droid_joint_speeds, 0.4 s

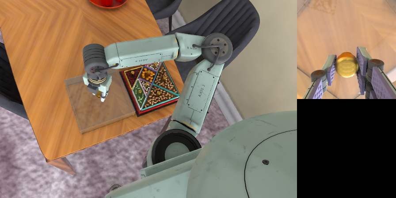R joints 47 106 -85 132 -74 83 125, 552 127 823, 0 0 -100, -64 -77 0, 30. Torso joints 580. Base. Camera 236 164 1544, 30 -29 -91, -31 -93 19

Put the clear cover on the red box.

[0.07, 0.10, 0.24, -0.07, 0.24, 0.13, -0.08, 1.00, 0.000, 0.000, 0.000, 0.000]
